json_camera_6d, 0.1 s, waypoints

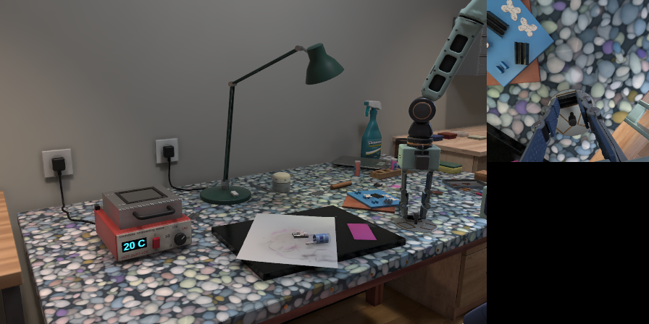R 475 134 1171, 1 97 22, 99 3 -17, 36. Base. Camera 1176, 0 -97 -22
{"arm": {"position": [0.475, 0.134, 1.171], "rotation": [0.169, -0.222, 0.960, 0.985, 0.026, -0.168], "gripper": 0.036}, "base": [0.000, 0.000, 0.000]}

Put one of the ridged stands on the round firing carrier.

{"arm": {"position": [0.475, 0.135, 1.171], "rotation": [0.169, -0.221, 0.960, 0.985, 0.027, -0.168], "gripper": 0.033}, "base": [0.000, 0.000, 0.000]}
